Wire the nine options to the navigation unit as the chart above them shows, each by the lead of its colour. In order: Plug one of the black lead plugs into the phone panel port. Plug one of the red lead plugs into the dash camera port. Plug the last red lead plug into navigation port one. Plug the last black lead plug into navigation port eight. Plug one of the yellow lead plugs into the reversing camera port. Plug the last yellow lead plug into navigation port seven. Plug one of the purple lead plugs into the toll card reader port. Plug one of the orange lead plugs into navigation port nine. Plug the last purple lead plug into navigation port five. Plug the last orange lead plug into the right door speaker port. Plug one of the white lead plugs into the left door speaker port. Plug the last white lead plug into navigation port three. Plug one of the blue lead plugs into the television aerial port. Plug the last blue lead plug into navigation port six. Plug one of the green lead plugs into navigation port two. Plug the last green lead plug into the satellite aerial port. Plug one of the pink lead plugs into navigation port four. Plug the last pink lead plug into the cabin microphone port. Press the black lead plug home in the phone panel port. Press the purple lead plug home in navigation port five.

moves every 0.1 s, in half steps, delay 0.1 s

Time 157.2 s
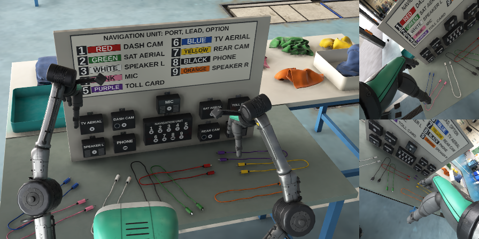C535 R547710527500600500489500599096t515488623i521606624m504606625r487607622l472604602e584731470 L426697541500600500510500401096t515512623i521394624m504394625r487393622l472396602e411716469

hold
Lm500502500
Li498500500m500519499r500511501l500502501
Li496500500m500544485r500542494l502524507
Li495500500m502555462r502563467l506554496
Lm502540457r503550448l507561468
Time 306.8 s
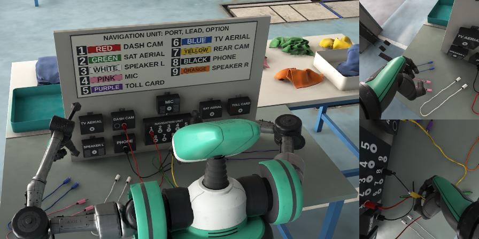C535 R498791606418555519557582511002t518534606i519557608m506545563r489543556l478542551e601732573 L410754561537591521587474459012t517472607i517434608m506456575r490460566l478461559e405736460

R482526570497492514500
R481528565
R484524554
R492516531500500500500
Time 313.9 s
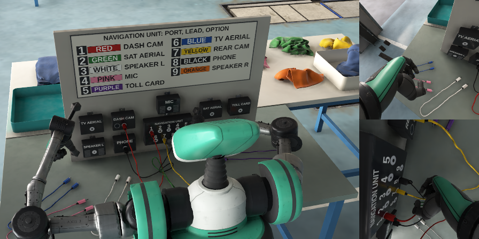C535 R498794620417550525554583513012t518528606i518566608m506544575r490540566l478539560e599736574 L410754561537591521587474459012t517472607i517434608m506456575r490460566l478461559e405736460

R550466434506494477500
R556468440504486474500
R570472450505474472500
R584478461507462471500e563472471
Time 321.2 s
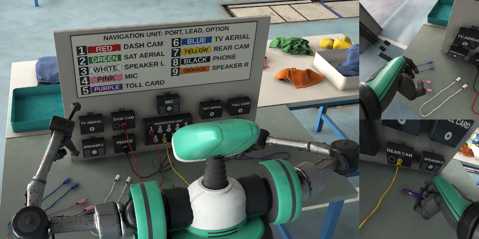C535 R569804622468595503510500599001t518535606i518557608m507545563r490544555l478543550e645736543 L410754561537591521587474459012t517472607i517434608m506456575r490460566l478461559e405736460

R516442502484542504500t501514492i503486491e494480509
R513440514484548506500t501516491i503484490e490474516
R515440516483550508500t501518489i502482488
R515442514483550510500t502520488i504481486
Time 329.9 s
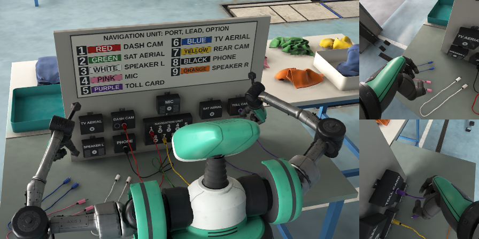C535 R579768641455582535589540522011t517529606i517566608m507544574r490540566l479539559e632724556 L410754561537591521587474459012t517472607i517434608m506456575r490460566l478461559e405736460

R533474418499512487500
R532488423499524487500
R526510437497538487500
R523528450495548488500
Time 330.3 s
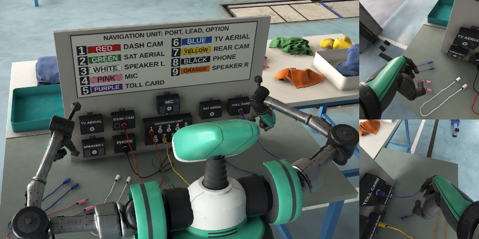C535 R586764625466585540594532511012t517528606i517566608m507544574r490540566l479539559e640724547 L410754561537591521587474459012t517472607i517434608m506456575r490460566l478461559e405736460

R519538457493554488500
R518542461493554488500
R518542461493554488500
R520540462490554489500e478490521 Le500500498
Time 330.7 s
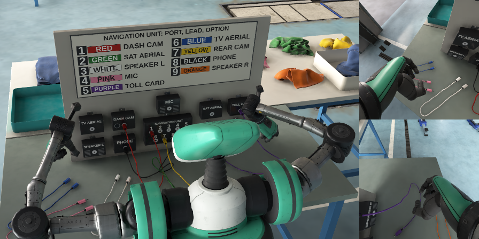C535 R591771616490589545594523474012t517528606i517566608m507544574r490540566l479539559e638724550 L410754561537591521587474459012t517472607i517434608m506456575r490460566l478461559e405736460

R520540464490554491500e474480520
R520538464490554491500e475480518
R520540462487554493500e482494516
R522542462487554495500e488510514
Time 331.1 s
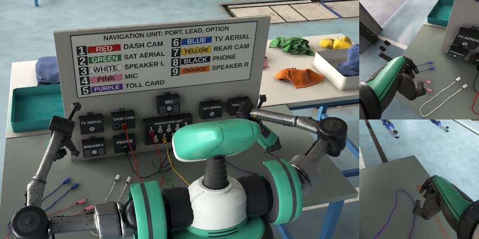C535 R596780608513592538577514438012t517528606i517566608m507544574r490540566l479539559e633722554 L410754561537591521587474459012t517472607i517434608m506456575r490460566l478461559e405736460

R521542464486552497500e494514509
R522544462488552497500
R522546460488552499500
R522552462488550499500
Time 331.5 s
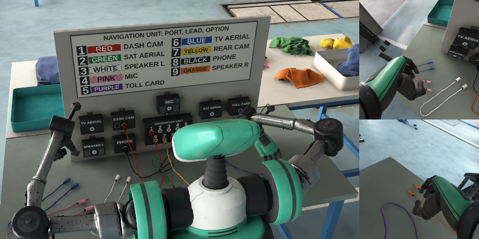C535 R601789599528594521548506413012t517528606i517566608m507544574r490540566l479539559e632724556 L410754561537591521587474459012t517472607i517434608m506456575r490460566l478461559e405736460

R515566473490538499500
R510580484494524500500
R504576493
R500560498
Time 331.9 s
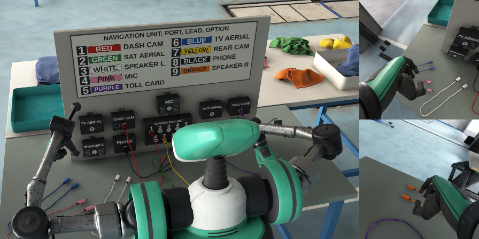C535 R604802594532594508526500403012t517528606i517566608m507544574r490540566l479539559e632730557 L410754561537591521587474459012t517472607i517434608m506456575r490460566l478461559e405736460

R500534500e495504505
hold
hold
hold
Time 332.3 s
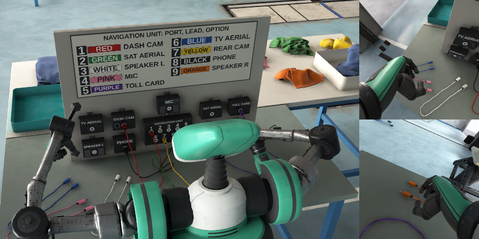C535 R605810593532594508525500403012t517528606i517566608m507544574r490540566l479539559e630732559 L410754561537591521587474459012t517472607i517434608m506456575r490460566l478461559e405736460

R501518496501502496500
R505536495502504492500
R509538496
R512528501
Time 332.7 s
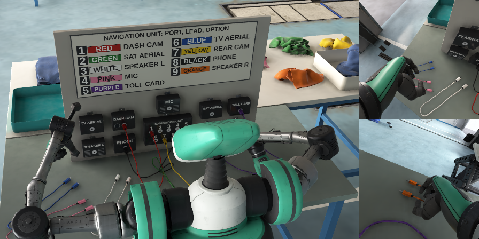C535 R606815593535593508524500403012t517528606i517566608m507544574r490540566l479539559e629734559 L410754561537591521587474459012t517472607i517434608m506456575r490460566l478461559e405736460

R519516505
R526506504
R526504504
R521506505500500498500
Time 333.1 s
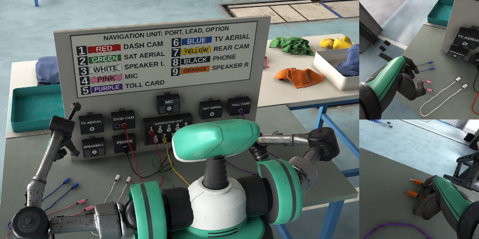C535 R610818594535593509524500403012t517528606i517566608m507544574r490540566l479539559e630735559 L410754561537591521587474459012t517472607i517434608m506456575r490460566l478461559e405736460

R514504503
hold
hold
Rt500502500i500497500
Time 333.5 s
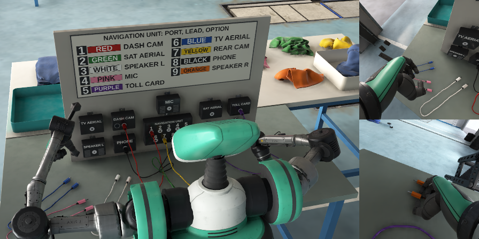C535 R612819594536593509524500403012t517528606i518566608m507544574r490540566l479539559e631735559 L410754561537591521587474459012t517472607i517434608m506456575r490460566l478461559e405736460

Rt500505500i500495500
hold
Ri501495500
Rt500502500i501495500
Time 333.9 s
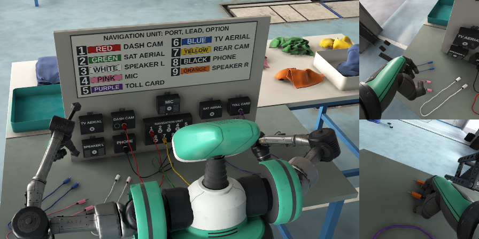C535 R612819594536593509524500403005t517532606i518561608m507544574r490540566l479539559e631735559 L410754561537591521587474459012t517472607i517434608m506456575r490460566l478461559e405736460

Ri500497500
Rt501504497i501494496m500500499r500500499l500501499
Rt501512493i502488492m500500497r500500497l501501498
Rt502515491i503485490l501501497
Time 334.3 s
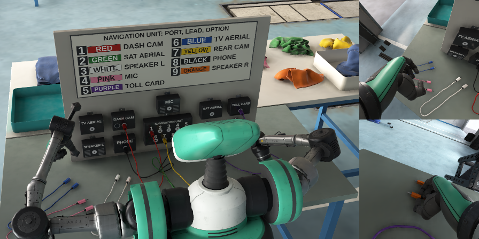C535 R612819594536593509524500403003t518533606i518558607m507544573r490540565l478539559e631735558 L410754561537591521587474459012t517472607i517434608m506456575r490460566l478461559e405736460

Rt501510495i502491495m500500497r500500497
Rt501508497i501493498m500500497r500500497l501500498
Rm500500497r500500497l500500498
Rm500500497r500500497l500500498
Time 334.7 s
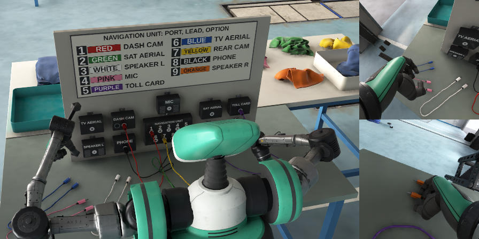C535 R612819594536593509524500403002t518534606i519557607m507544569r490540562l479540555e631735559 L410754561537591521587474459012t517472607i517434608m506456575r490460566l478461559e405736460

R500498500t501510495i502490495m500500497r500500497l500500498
R500476498t501512493i502488493m500500497l500501498
R502450499t501512494i502489494m500500497r500501498l500501498
R502432500502496500500t501508496i502492497m500500497r500501498l500501498
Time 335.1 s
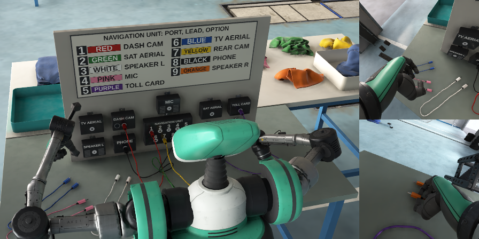C535 R612815594536593509524500403001t518534606i519557607m507544565r490540558l479540553e631735558 L410754561537591521587474459012t517472607i517434608m506456575r490460566l478461559e405736460

R499426506504490501500t501510494i502491495m500501498e514474485
R491424518508478502500t501513493i502489494r499501499l500501499e509470488
R484426529512464503500t502514492i502486492e507472489
R477428533515454506500t502516490i503485491r499502499e510474486
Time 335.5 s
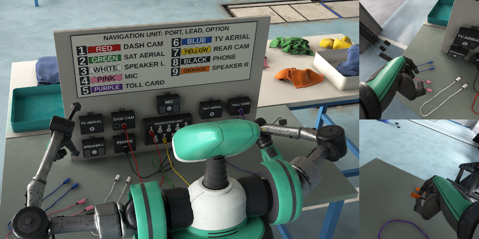C535 R611800597533593517535505406002t518534606i518557607m507545563r490541557l478541551e635730554 L410754561537591521587474459012t517472607i517434608m506456575r490460566l478461559e405736460

R469434533516452508500t501512493i502489494m500500499
R452440527516452510500t500508496i501493496
R429446521514452512500t501508496r500501499
R407458509512458511500
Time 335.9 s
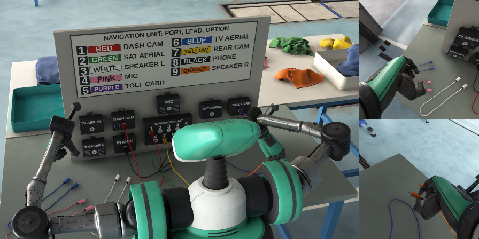C535 R602787604517592537564518426002t518535606i518557608m507545562r490543556l478542551e636725552 L410754561537591521587474459012t517472607i517434608m506456575r490460566l478461559e405736460

R393472500508464510500
R385482489506470510500e454476534
R384486487506474508500t501510495i502490494m500500501e447474536
R384488485506474508500t501512494i503488493e441476537
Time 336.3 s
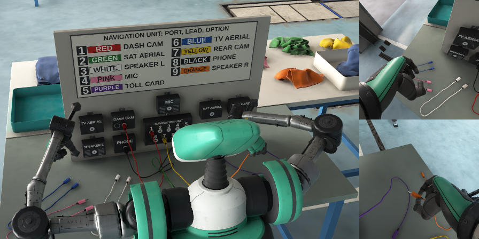C535 R578781604500590544579527445002t518535606i518557608m507545562r490543556l478542551e630720557 L410754561537591521587474459012t517472607i517434608m506456575r490460566l478461559e405736460

R384488485504474509500t501514492i503487491e435478535
R384488485503474511500t501516491i503485490e432480532
R384490487503474511500t502518489i504483488
R386496496503468513500
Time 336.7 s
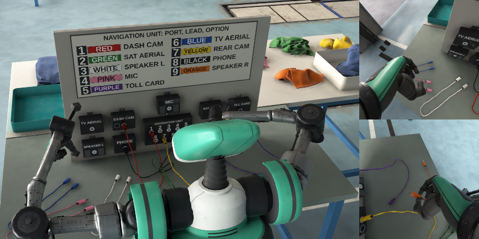C535 R553778601486588546586534462001t518535606i519557608m507545563r490543556l478542551e616715564 L410754561537591521587474459012t517472607i517434608m506456575r490460566l478461559e405736460

R388506503502462515500t502520488i504480487
R403518517504456517500
R418530529503452519500
R438540540501450521500
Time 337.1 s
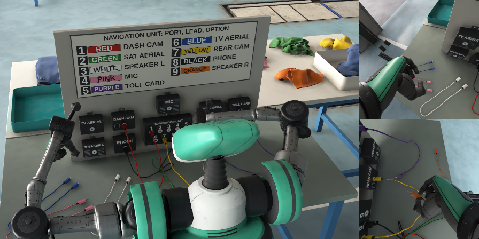C535 R530780602464584540589544487001t518535606i518557608m507545563r490543556l478542551e604716569 L410754561537591521587474459012t517472607i517434608m506456575r490460566l478461559e405736460

R451546545499450520500
R462546554498456518500e500528506
R465546563497466514500
R472540569498478508500
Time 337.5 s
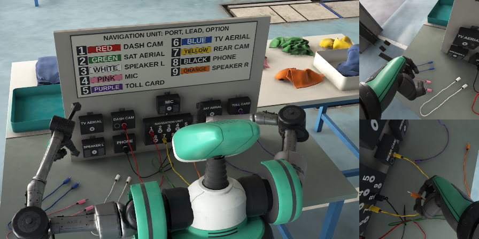C535 R518790612443579524582555515001t518535606i518557608m507545563r490543556l478542551e603722571 L410754561537591521587474459012t517472607i517434608m506456575r490460566l478461559e405736460

R478536569501490504500
R486528564
R491522551
R497512530
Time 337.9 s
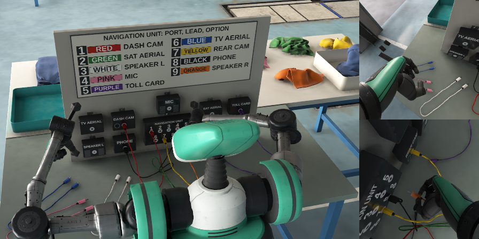C535 R513797625439577519579557521001t518535606i518557608m507545563r490543556l478542551e597727574 L410754561537591521587474459012t517472607i517434608m506456575r490460566l478461559e405736460

hold
Rt502517490i504484489m500500499
Rt501512493i503488492r500501499l500501499
Rt500510495i502490494
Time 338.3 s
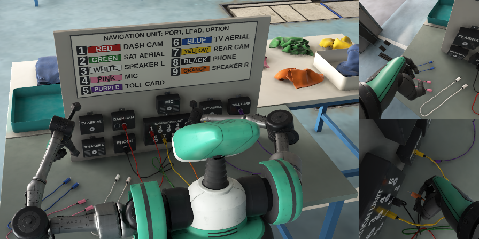C535 R513798627439577520579557521001t518535606i518557608m507545562r490543555l478542551e594729574 L410754561537591521587474459012t517472607i517434608m506456575r490460566l478461559e405736460

hold
R500498506496496499500l500499501
R498498516490488498500
R496500526486484497500
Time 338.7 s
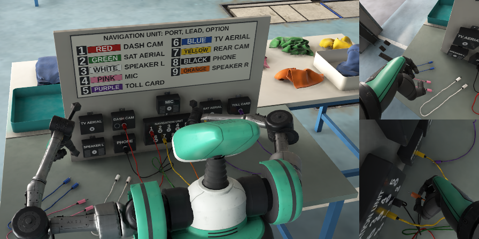C535 R513798628439578517579557521001t518534606i518557608m507545562r490544555l478542550e594729574 L410754561537591521587474459012t517472607i517434608m506456575r490460566l478461559e405736460

R494502532490488498500t501510495r500499501l501500500
R494500525496494499500
R497498512
R500498502500500500500
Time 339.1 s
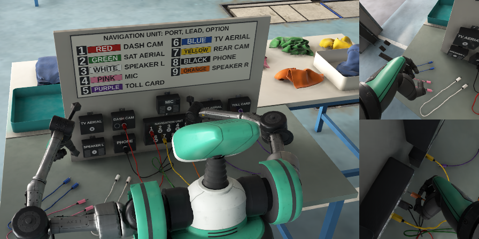C535 R512798633439579508578557524001t518534606i518557608m507545562r490543556l478542551e589731575 L410754561537591521587474459012t517472607i517434608m506456575r490460566l478461559e405736460

hold
hold
hold
R500500500498502500500
hold
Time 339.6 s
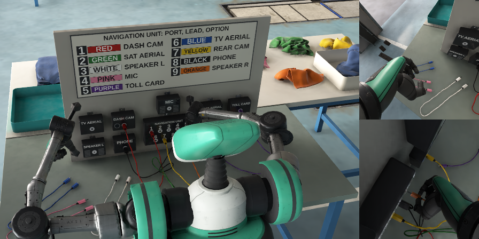C535 R512798633440579508578557524001t518534606i518557608m507545562r490543556l478542551e589731575 L410754561537591521587474459012t517472607i517434608m506456575r490460566l478461559e405736460

R500498500498502500500
R499498504500502500500
R498500508
R496500509
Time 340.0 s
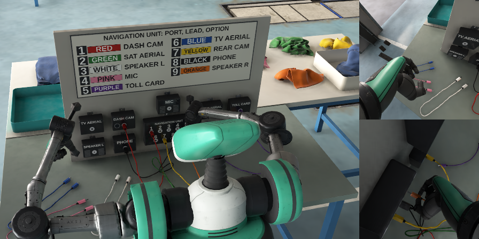C535 R511798634440579508579557522001t518534606i518557608m507545562r490543556l478542551e588731575 L410754561537591521587474459012t517472607i517434608m506456575r490460566l478461559e405736460

R496498509
R498498510
R498498510t501512494i502488493m500500501
R495498511t502514492i503486491
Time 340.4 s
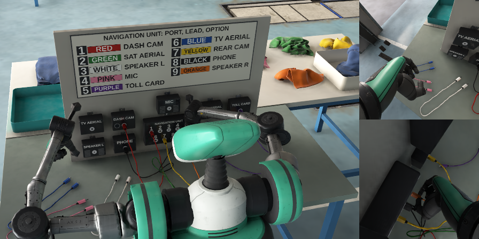C535 R511798635440580508579557522001t517534606i519557609m507545562r490543556l478542551e586731575 L410754560537591521587474459012t517472607i517434608m506456575r490460566l478461559e405736460

R493498511t502516491i502484489
R493494511t503517490i499482486
R496496509500500500500t505519489i503481486
R496498509t505520488i505480485
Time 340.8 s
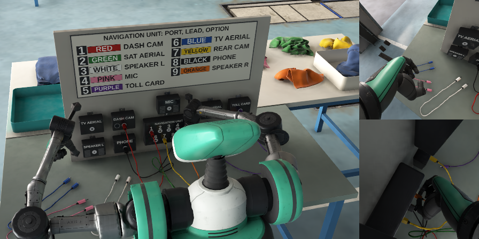C535 R510798637440580508579557522001t516535606i518557609m507545563r490543556l478542551e585732575 L410754560537591521587474459012t517472607i517434608m506456575r490460566l478461559e405736460

R496496509
R496496509
R495494511
hold
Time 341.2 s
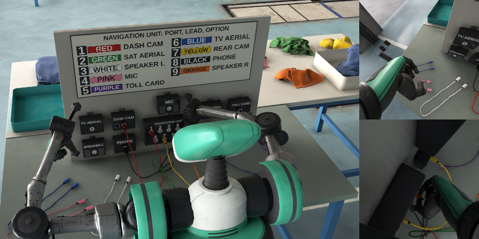C535 R510798637440580508579557521001t516535606i518557609m507545563r490543556l478542551e584732575 L410754560537591521587474459012t517472607i517434608m506456575r490460566l478461559e405736460

R493496511
R493496513
R494496515
R494496517
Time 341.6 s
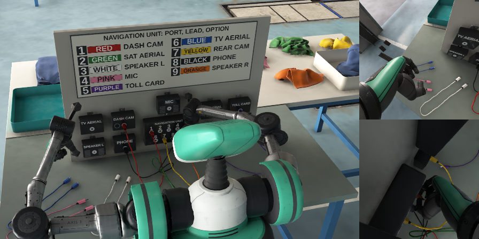C535 R510797637440580508579557521001t515535606i518557609m507545563r490543556l478542551e583732575 L410754560537591521587474459012t517472607i517434608m506456575r490460566l478461559e405736460

hold
R493496511
hold
hold
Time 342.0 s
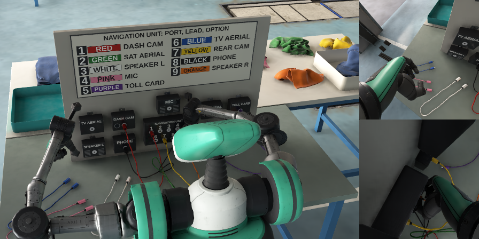C535 R510797638440580508579557521001t515535606i518557609m507545563r490543556l478542551e583732575 L410754560537591521587474459012t517472607i517434608m506456575r490460566l478461559e405736460

hold
R497496505
R498498501
R500498498
R501500496t504516491i504484490
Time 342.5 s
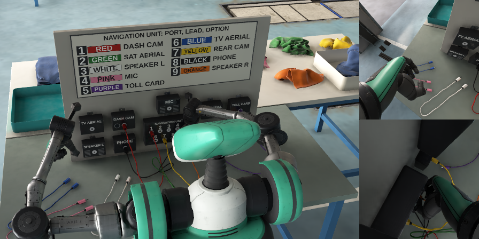C535 R510798638440580508579557521001t515535606i518557609m507545563r490543556l478542551e583732575 L410754561537591521587474459012t517472607i517434608m506456575r490460566l478461559e405736460

R501500496t501506497i501494497
Rt499500500i500501500
Rt499499500
Rt500498500i500502500
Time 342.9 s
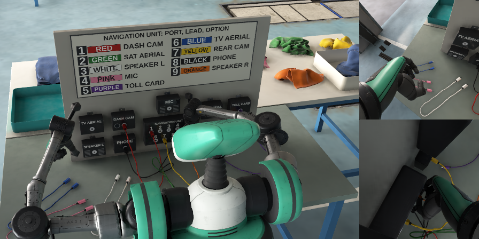C535 R510798638440580508579557522002t516534606i518558609m507545563r490543556l478542551e584732575 L410754561537591521587474459012t517472607i517434608m506456575r490460566l478461559e405736460

Rt500497501i500502500
Rt500494500i499507500m500500502r500499502l500499501
Rt501495500i499506499m500499505
Rt501499499m500498507r500498506l501498505
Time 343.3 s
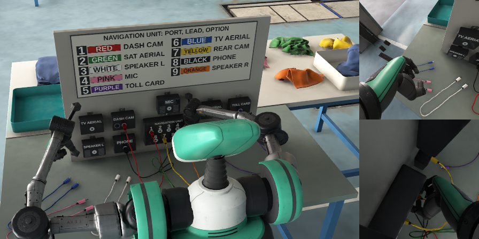C535 R510798638440580508579557522009t515529607i518563609m507545564r490542557l478541551e584732575 L410754561537591521587474459012t517472607i517434608m506456575r490460566l478461559e405736460

Rt502501500i500501499m500499507r500499504l501499504
R500498498m500500506l501499506
R502498490506504501500r500500502
R507498481514510503500l500499504
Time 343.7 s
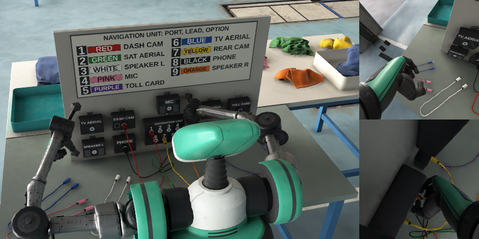C535 R510798637440579508579557522010t517529606i517565608m507543573r490541561l479540557e584732575 L410754561537591521587474459012t517472607i517434608m506456575r490460566l478461559e405736460

R510498476517512504500r500500502l500500502
R509498473517512506500r500500502l500500501
R508498477515512506500r500500502
R507498481514510503500r500500502
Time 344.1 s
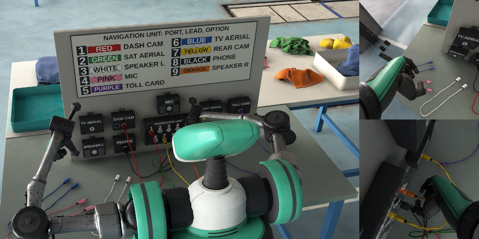C535 R512797633438575523579558522010t518530606i518565608m507544574r490541564l478539560e592730575 L410754561537591521587474459012t517472607i517434608m506456575r490460566l478461559e405736460

R503498488m499500501
R501500496502502500500
hold
R500500500
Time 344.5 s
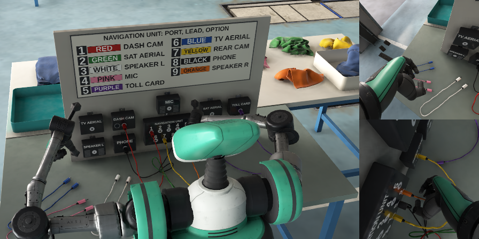C535 R513797631438573529579558522010t518530606i518565608m506543574r490541566l478539560e595729574 L410754561537591521587474459012t517472607i517434608m506456575r490460566l478461559e405736460

R501496494t500498500i500501500
R510488476501500496500
R520476455502500492500e520472493
R527468441502500490500
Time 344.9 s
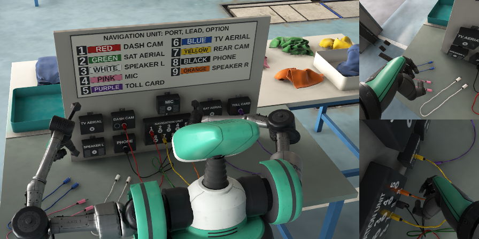C535 R514795628440574529580556522012t518528606i518566608m506544574r490541566l478539560e596728574 L410754561537591521587474459012t517472607i517434608m506456575r490460566l478461559e405736460

R532464432503500488500
R535466428503498486500
R539468427502494484500
R552470424502484478500
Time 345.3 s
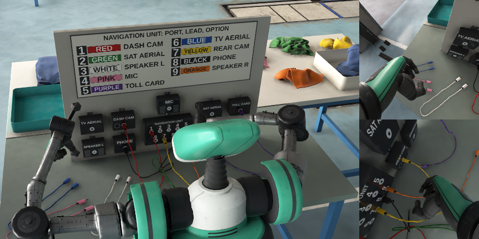C535 R521788614446578530584549524012t518528606i518566608m506544574r490541566l478539560e603721571 L410754561537591521587474459012t517472607i517434608m506456575r490460566l478461559e405736460

R566474428503474472500
R586482452503472470500e564480467
R604490481505472472500e579488456
R613496508504476474500
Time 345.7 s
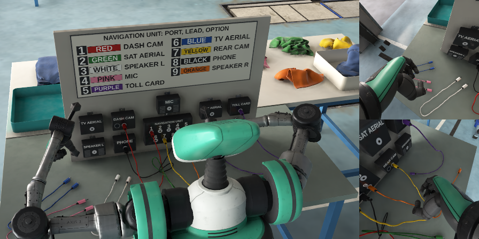C535 R537784602456587525586532540012t518528606i518566608m506544574r490541566l478539560e614716566 L410754561537590521587474459012t517472607i517434608m506456575r490460566l478461559e405736460

R611500528504478476500
R593516548506478477500
R568534565509476473500
R532556576511474474500
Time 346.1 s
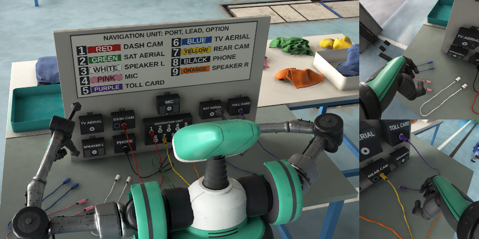C535 R558786609467592522581516556012t518528606i518566608m506544574r490541566l478539560e630719556 L410754560537591521587474459012t517472607i517434608m506456575r490460566l478461559e405736460

R504570575510476476500e463510534
R493580552508484484500e458518535
R493580527e472536528
R498570510502498499500e487542517
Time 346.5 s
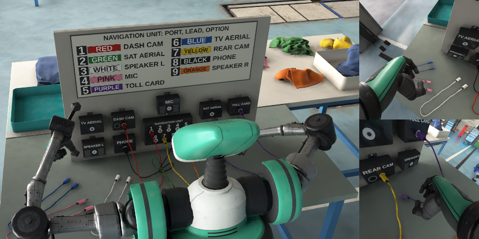C535 R560801621478595523573501568012t518528606i518566608m506544574r490541566l478539560e625723561 L410754561537591521587474459012t517472607i517434608m506456575r490460566l478461559e405736460

R500556502
R498528501
R498512500
hold
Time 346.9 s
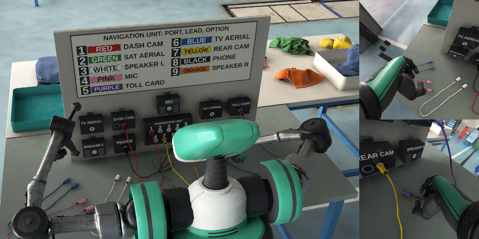C535 R560811622478595524573500568012t518528606i518566608m506544574r490541566l478539560e623729563 L410754561537591521587474459012t517472607i517434608m506456575r490460566l478461559e405736460

hold
R492510516
R483520533500498500500
R483526535
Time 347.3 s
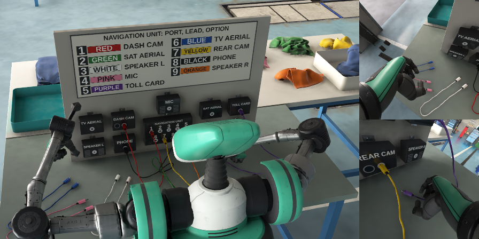C535 R559812624478595524573500568012t518528606i518566608m506544574r490541566l478539560e622729564 L410754560537591521587474459012t517472607i517434608m506456575r490460566l478461559e405736460

R487526528502498500500
R494528517
R496526507
R500516500
